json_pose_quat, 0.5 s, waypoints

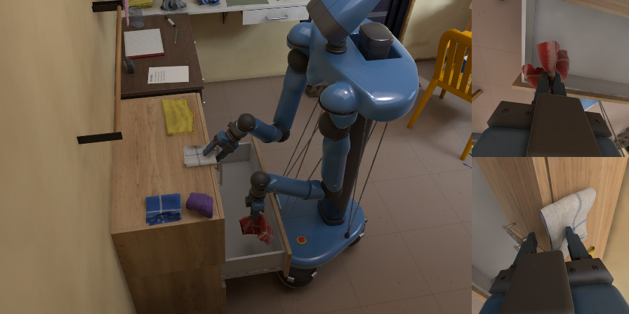R 503 -5 794, 67 0 -74, 74 0 67, 60. L 352 205 612, 6 0 -100, 0 -100 0, 12. Base. Camera 643 1333 2124, -13 -70 -71, -98 17 1
{"right": {"position": [0.503, -0.005, 0.794], "rotation": [0.253, 0.661, 0.659, 0.255], "gripper": 0.060}, "left": {"position": [0.352, 0.205, 0.612], "rotation": [0.002, 1.000, 0.001, 0.029], "gripper": 0.012}, "base": [0.000, 0.000, 0.000]}

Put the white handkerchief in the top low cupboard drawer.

{"right": {"position": [0.500, 0.012, 0.789], "rotation": [0.262, 0.658, 0.655, 0.264]}, "left": {"gripper": 0.006}}
